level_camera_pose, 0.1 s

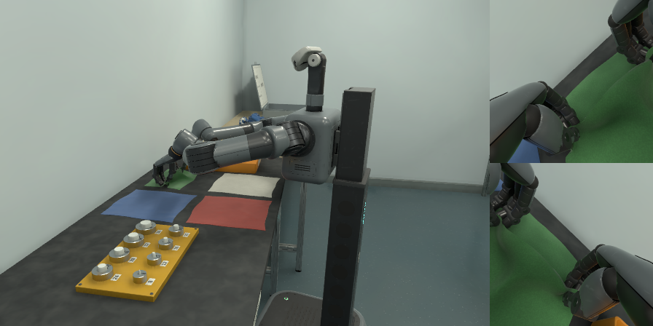R -293 507 1608, 0 100 0, -100 0 1, 2, tips 17 40 121, 24 56 123, 6 61 124, -13 57 121. L -323 507 1446, -1 100 2, 95 1 -32, 0, tips 18 -43 121, 25 -58 124, 6 -59 124, -13 -55 121. Base. Camera 523, 0 28 96, 100 -2 0
R427627652500600500400500501002t500500500i500500500m500500500r500500500 L419627611499600502595501468000t500500500i500500500m500500500r500500500 B500500500

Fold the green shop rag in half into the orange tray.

R427627652500600500400500501000t503519492i499489496m500493498r500498500 L419627611500600501595501468000t502482492i499513495m500507497r500501500
